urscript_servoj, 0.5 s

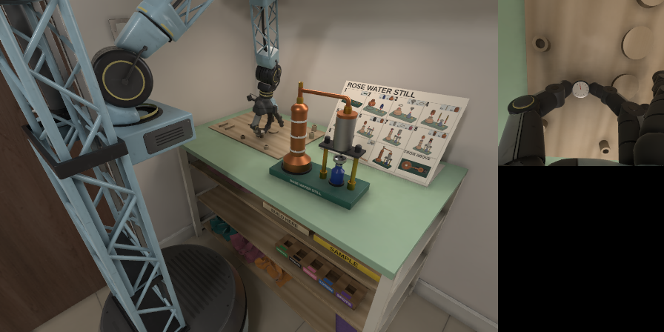R joints 17 47 20 116 -13 19 9, 645 45 793, 3 18 -98, 100 0 3, 25, tips 0 -26 175, 30 114 166, 0 22 177, -30 114 166. Torso joints 519. Base. Camera -203 -708 1285, 60 61 -52, 69 -73 -5
servoj([0.3026, 0.8169, 0.3559, 2.0195, -0.2241, 0.3269, 0.1564])
rq_move(213)
set_thumb([0.000, -0.026, 0.175])
set_index([0.030, 0.114, 0.166])
set_middle([0.000, 0.022, 0.177])
set_ring([-0.030, 0.114, 0.166])
set_torso([0.519])
set_base([0.000, 0.000, 0.0000])

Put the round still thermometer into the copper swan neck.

servoj([0.3261, 0.7740, 0.3875, 2.0282, -0.2316, 0.3663, 0.1714])
rq_move(238)
set_thumb([0.000, -0.019, 0.173])
set_index([0.030, 0.098, 0.175])
set_middle([0.000, 0.012, 0.174])
set_ring([-0.030, 0.098, 0.175])
set_torso([0.520])
